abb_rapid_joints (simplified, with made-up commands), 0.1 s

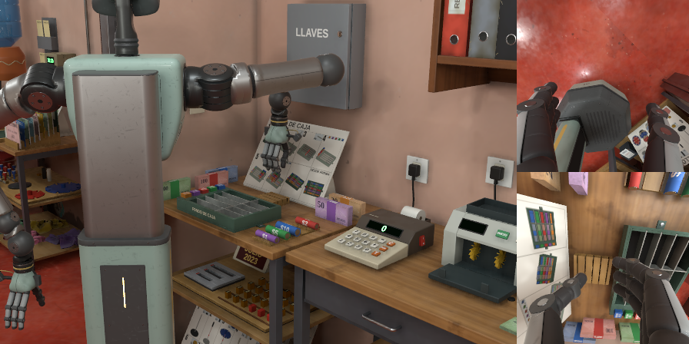R joints 112 74 -120 109 -78 4 -17, 450 -428 964, 2 3 -100, -78 63 0, 39, tips 0 -33 145, 23 23 147, 0 23 146, -23 23 146. L joints 33 63 -122 99 -5 -32 -88, 134 371 574, 0 0 -100, 97 -25 0, 126, tips 0 76 145, 23 -74 147, 0 -74 147, -23 -74 147. Torso joints 774. Base. Camera -1659 -319 1518, 96 -2 -26, -2 -100 0
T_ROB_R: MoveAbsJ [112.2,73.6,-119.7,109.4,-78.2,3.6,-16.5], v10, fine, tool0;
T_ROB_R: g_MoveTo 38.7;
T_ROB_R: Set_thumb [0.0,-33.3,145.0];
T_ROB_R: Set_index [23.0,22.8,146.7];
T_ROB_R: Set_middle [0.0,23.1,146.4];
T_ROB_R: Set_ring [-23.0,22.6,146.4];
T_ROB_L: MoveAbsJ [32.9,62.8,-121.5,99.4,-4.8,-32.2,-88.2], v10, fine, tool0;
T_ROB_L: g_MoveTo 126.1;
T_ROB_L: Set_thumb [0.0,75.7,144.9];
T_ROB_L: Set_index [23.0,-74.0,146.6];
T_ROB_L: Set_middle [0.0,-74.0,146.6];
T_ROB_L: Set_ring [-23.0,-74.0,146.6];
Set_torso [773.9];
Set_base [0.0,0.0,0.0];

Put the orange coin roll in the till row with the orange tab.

T_ROB_R: MoveAbsJ [112.2,77.6,-118.7,104.7,-80.0,3.2,-12.4], v300, fine, tool0;
T_ROB_R: g_MoveTo 32.6;
T_ROB_R: Set_thumb [0.0,-31.3,145.0];
T_ROB_R: Set_index [23.0,21.6,146.7];
T_ROB_R: Set_middle [0.0,21.3,146.4];
T_ROB_R: Set_ring [-23.0,21.4,146.4];
Set_base [-0.1,0.0,0.0];
